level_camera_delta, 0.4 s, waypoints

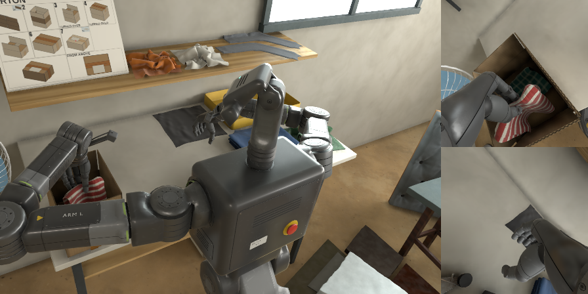R 21 872 1227, 0 100 0, -75 0 66, 57, tips 15 11 124, 21 83 125, 4 83 125, -13 84 121, -28 86 110. L -330 807 826, 15 96 -24, 51 -28 -81, 1, tips 14 -36 125, 22 -52 126, 4 -52 126, -13 -47 122, -28 -49 109. Base. Camera 1805, 6 60 80, 99 -10 0

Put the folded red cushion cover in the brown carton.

R500500500500500500499t500501500i500499500m500500500r500500500l500500500 L503562496493499492499t504475490i497514494m500506497r500501500l500499500 B500500500
